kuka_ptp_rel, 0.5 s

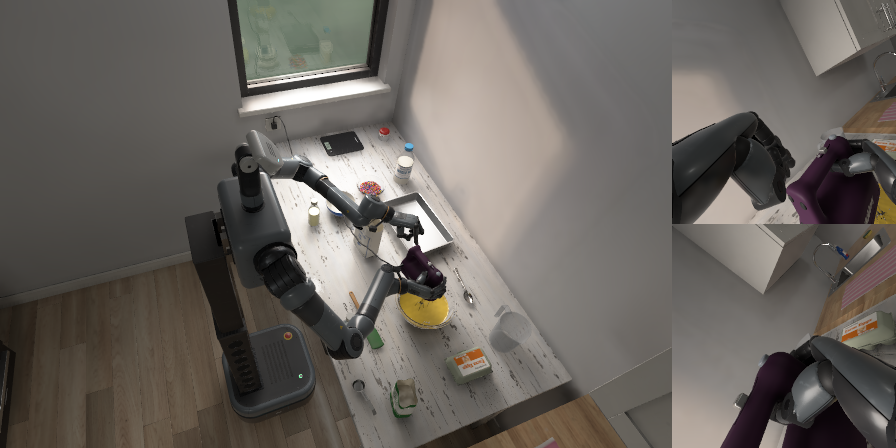R joints 25 41 -49 94 133 65 13, 675 -218 241, 95 30 2, 30 -95 -6, 27, tips 16 18 124, 25 63 123, 6 59 124, -16 81 121. L joints 45 35 -63 102 -1 -36 73, 617 -91 334, 37 -44 -82, -76 37 -54, 0, tips 23 -43 81, 23 -47 124, 6 -44 75, -13 -41 67. Torso joints 918. Base. Camera -47 -807 1552, 26 57 -78, 94 -35 6

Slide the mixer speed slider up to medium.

R: PTP_REL {A1 -0.80, A2 0.56, A3 0.01, A4 1.28, A5 -0.18, A6 0.48, A7 -0.06}
R: GRIP(12.4)
L: PTP_REL {A1 -3.27, A2 -9.70, A3 3.27, A4 -11.11, A5 -4.28, A6 9.78, A7 2.25}
